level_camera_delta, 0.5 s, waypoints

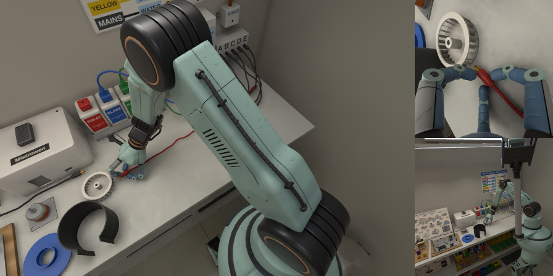R -303 686 275, -48 79 -38, 62 62 48, 26, tips 0 -22 133, 18 10 132, -18 10 133. Base. Head -32 58. Camera 695, 0 85 53, 100 0 0

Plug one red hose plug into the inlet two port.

R500505500500500500492t500505500i496498500m504498500 B500500500
